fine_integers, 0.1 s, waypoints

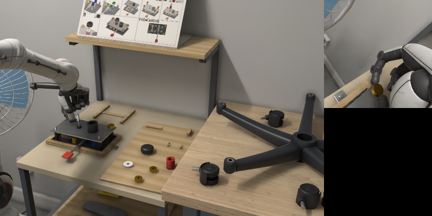R 604 144 57, 4 3 -100, 87 48 5, 1, tips 10 49 154, 40 81 156, 9 62 102, -14 58 91, -31 57 82. Base. Camera -494 -786 785, 81 39 -44, 43 -90 1
60417,14363,5688,15847,26905,691,87,1009,4933,15372,3985,8093,15579,941,6207,10221,-1407,5835,9062,-3091,5679,8190,0,0,0

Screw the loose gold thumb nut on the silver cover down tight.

60401,14359,5698,15796,26828,719,0,1587,5239,15315,3460,7710,15431,942,6211,10197,-1411,5834,9069,-2990,5681,8270,-2,11,0
